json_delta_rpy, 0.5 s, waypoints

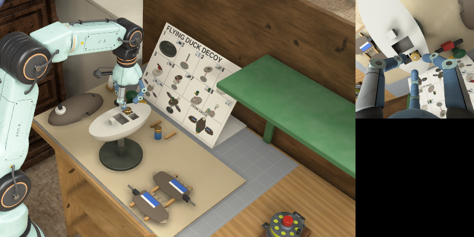R 426 31 224, -1 0 -100, 87 50 0, 38, tips 0 -27 147, 24 13 147, -23 13 146. Base. Camera -365 -949 1268, 54 52 -66, 72 -69 6

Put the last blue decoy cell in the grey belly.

{"arm": {"position": {"x": 15.2, "y": -3.7, "z": 0.7}, "rotation": {"roll": -0.2, "pitch": 0.5, "yaw": -2.5}, "thumb": {"thumb_x": 0.0, "thumb_y": -0.4, "thumb_z": 0.2}, "index": {"index_x": 0.0, "index_y": -0.2, "index_z": 0.2}, "middle": {"middle_x": -1.0, "middle_y": 1.0, "middle_z": 0.0}}, "base": {"forward": 0.0, "left": 0.2, "turn_left": 0.0}}
